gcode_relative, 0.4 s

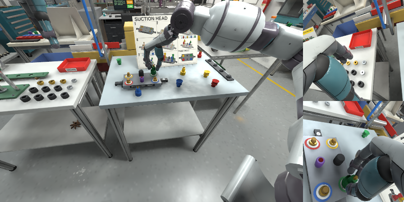R 671 -408 81, -1 -1 -100, 96 28 -1, 22, tips 21 37 153, 34 79 155, 9 79 155. L 768 -45 265, 0 0 -100, -100 0 0, 119, tips 22 14 152, 30 -130 154, 6 -130 154. Base. Camera 241 -51 374, 55 -44 -71, -62 -78 0

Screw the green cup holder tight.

T1 G91 G1 X1.0 Y-0.4 Z0.1 A-0.1 B0.2 C34.8 S22.0
